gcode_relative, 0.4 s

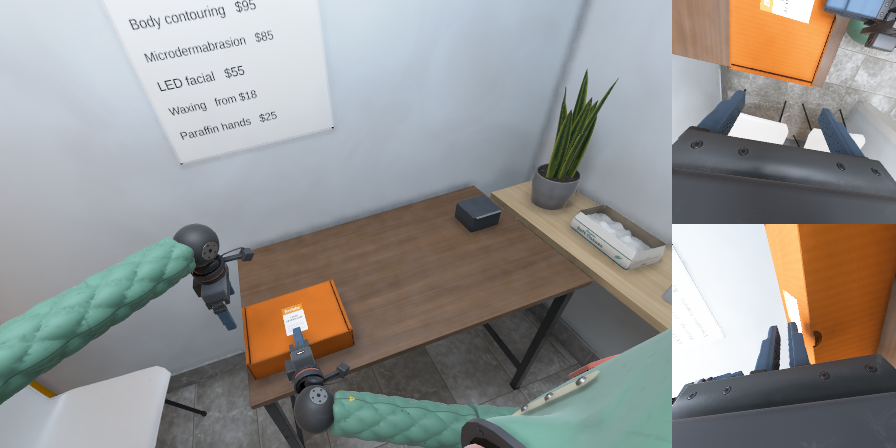R 592 247 111, 98 -8 -18, -18 1 -98, 12. L 654 378 240, 0 0 -100, -100 9 0, 95. Base. Camera 100 246 856, 74 -22 -64, -37 -92 -12

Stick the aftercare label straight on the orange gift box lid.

T1 G91 G1 X-0.3 Y0.3 Z0.1
T2 G91 G1 X2.4 Y52.9 Z13.5 A0.1 B-0.4 C0.0 S110.0
